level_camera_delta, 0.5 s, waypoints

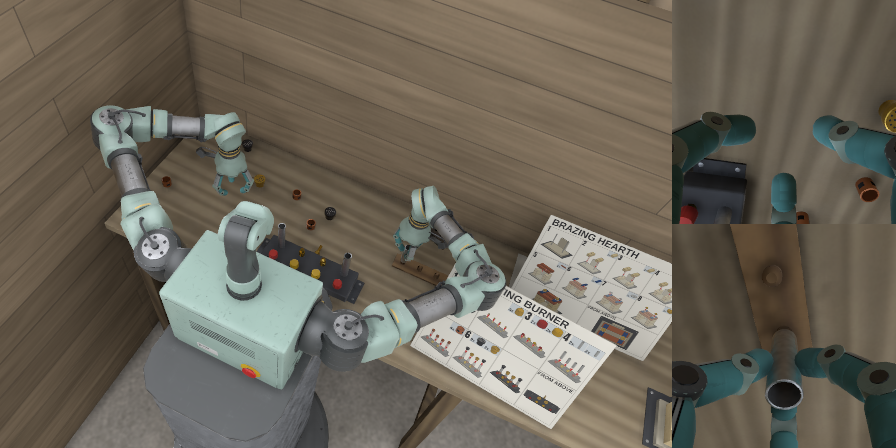R 347 1305 853, 0 100 0, -91 0 -42, 17, tips 0 -17 146, 15 8 146, -13 8 147. L -184 1242 1007, 0 100 0, -26 0 97, 44, tips 0 30 146, 26 -15 146, -26 -15 147. Base. Camera 2232, 8 81 58, 99 -10 0

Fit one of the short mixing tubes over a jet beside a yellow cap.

R440441498500484500485t500511496i487493493m513492492 L500500500499500500499t500500500i500500500m500500500 B500500501
